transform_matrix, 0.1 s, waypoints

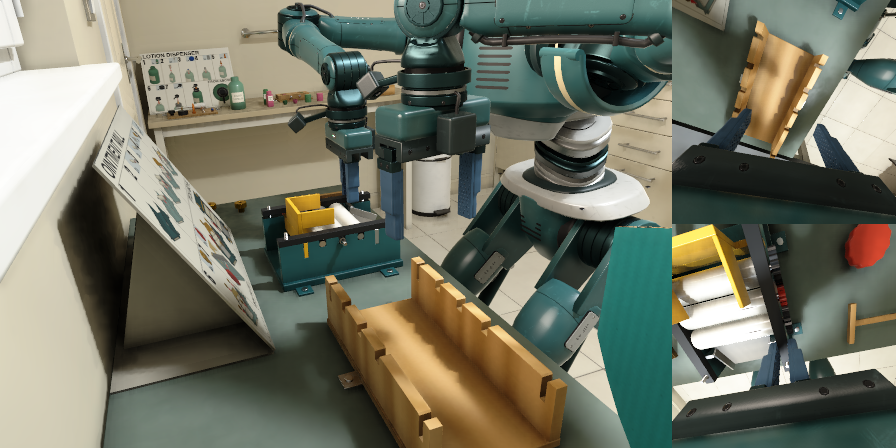R 346 -31 90, 0 0 -100, 2 -100 0, 13. L 373 322 179, 0 1 -100, -98 -19 0, 87. Base. Camera 614 769 384, -26 -88 -38, -95 31 -6
right matrix: 1.000 0.016 0.002 0.346 0.016 -1.000 0.001 -0.031 0.002 -0.001 -1.000 0.090; gripper: 0.013
left matrix: 0.189 -0.982 -0.001 0.373 -0.982 -0.189 0.007 0.322 -0.007 0.000 -1.000 0.179; gripper: 0.087
base: 0.000 0.000 0.000

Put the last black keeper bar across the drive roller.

right matrix: 1.000 0.006 -0.004 0.346 0.006 -1.000 0.003 -0.031 -0.004 -0.003 -1.000 0.087; gripper: 0.000
left matrix: 0.189 -0.982 -0.001 0.373 -0.982 -0.189 0.007 0.321 -0.007 0.000 -1.000 0.179
